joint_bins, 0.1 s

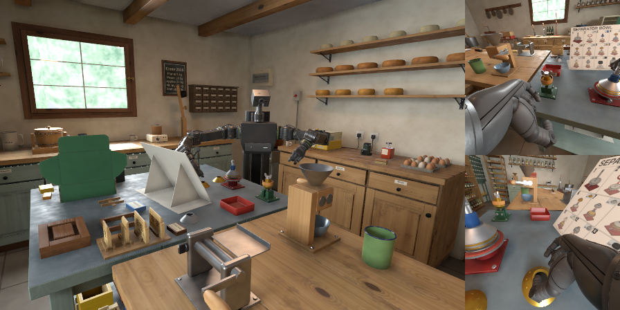R joints 81 58 -87 61 131 -54 -13, 621 -336 60, -12 57 -81, 98 20 0, 25, tips 13 14 91, 13 65 92, 5 37 62, -8 33 55, -18 33 50. L joints 88 48 -79 82 106 -52 26, 620 145 163, -15 -57 -81, -97 26 0, 25, tips 13 -13 90, 14 -66 91, 5 -37 62, -8 -34 55, -18 -33 50. Torso joints 597. Base. Camera 2095 -114 491, -98 -4 -20, -4 100 2

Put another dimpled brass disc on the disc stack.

123 126 130 126 129 130 125 78 128 128 128 128 128 128 128 128 128 128 128 128 128 128 128 128 128 128 128 128 128 128 80 128 128 128 128 128 128 128 128 128 128 128 128 128 128 128 128 128 128 128
